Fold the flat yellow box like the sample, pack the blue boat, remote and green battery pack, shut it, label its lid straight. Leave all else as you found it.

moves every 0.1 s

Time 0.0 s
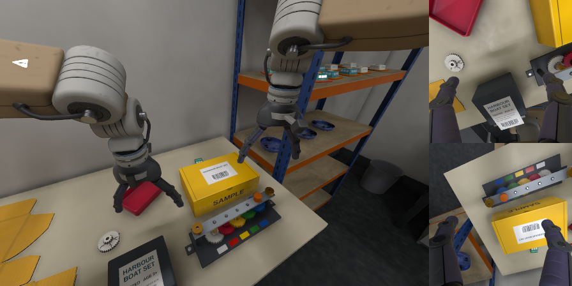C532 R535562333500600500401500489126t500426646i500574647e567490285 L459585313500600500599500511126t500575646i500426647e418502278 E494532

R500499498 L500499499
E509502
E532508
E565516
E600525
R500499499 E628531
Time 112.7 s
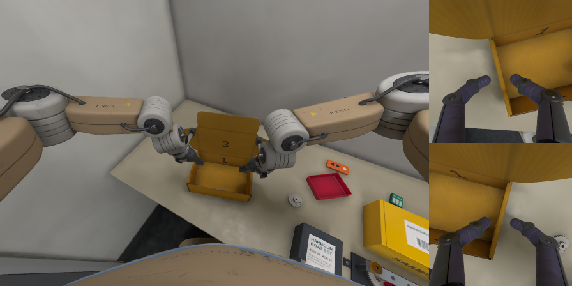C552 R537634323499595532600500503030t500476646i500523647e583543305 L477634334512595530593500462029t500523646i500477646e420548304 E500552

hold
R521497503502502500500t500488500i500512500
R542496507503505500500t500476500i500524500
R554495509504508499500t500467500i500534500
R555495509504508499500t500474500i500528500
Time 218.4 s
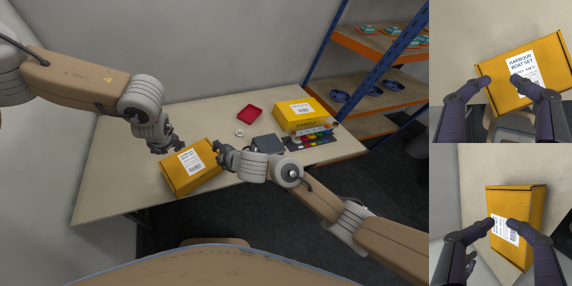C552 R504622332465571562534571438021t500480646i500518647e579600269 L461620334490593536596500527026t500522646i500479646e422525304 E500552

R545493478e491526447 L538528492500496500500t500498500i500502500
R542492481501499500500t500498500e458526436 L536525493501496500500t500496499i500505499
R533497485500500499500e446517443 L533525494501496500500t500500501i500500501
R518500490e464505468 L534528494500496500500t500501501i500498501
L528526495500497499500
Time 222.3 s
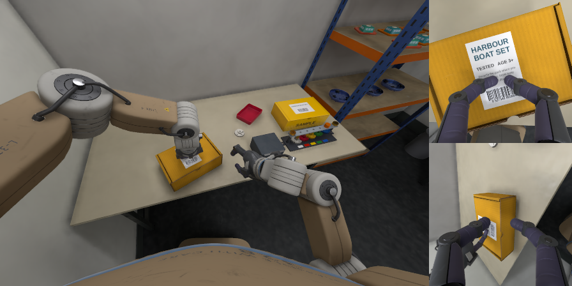C552 R519620326465571562535571438030t500476646i500523647e566609245 L472641346488593535594499533009t500514643i500488644e441543305 E500552

L489504512
L489504512
L489504512
L488500511
L485484504t500507503i500492503
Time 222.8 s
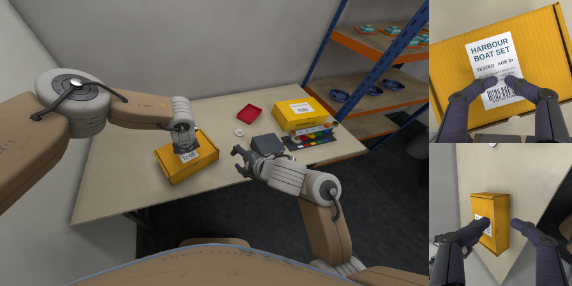C552 R519620326465571562535571438030t500476646i500523647e566609245 L468640351488593535594500534012t500515644i500487644e439543305 E500552

L481465495t500508502i500491502
L476454482t500506501i500493501
L470455472
R500498498 L467458468e462465495
L469462471e467468492
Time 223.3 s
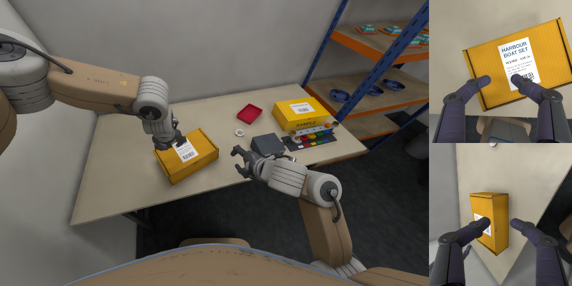C552 R519620326465571562535571438030t500476646i500523647e566609244 L456622342488593536594499533031t500524646i500477647e422527305 E500552

L479475481i500499500
hold
hold
hold
hold
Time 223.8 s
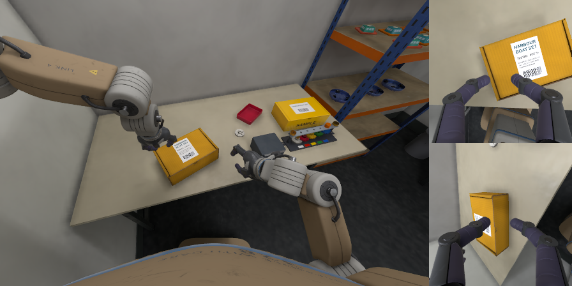C552 R519620326465571562535571438030t500476646i500523647e566609244 L451616338488593535594500534032t500525646i500476647e417522303 E500552

hold
hold
R501498498
hold
hold
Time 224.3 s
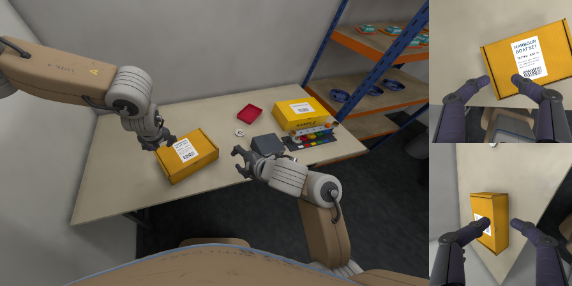C552 R519620326465571562535571438030t500476646i500523647e564609243 L451616338487593535594500534032t500525646i500476647e417522303 E500552

hold
hold
hold
hold
hold
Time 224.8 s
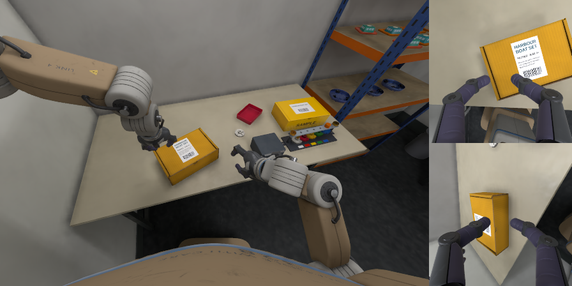C552 R519619326465571562535571438030t500476646i500523647e564609243 L451616338487593535594500534032t500525646i500476647e417522303 E500552

hold
hold
hold
hold
hold
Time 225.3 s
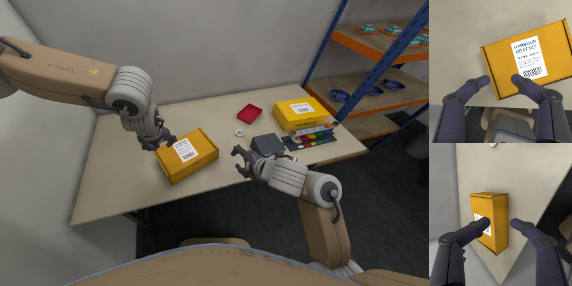C552 R519619326465571562535571438030t500476646i500523647e564609243 L451616338487593535594500534032t500525646i500476647e417522303 E500552

done
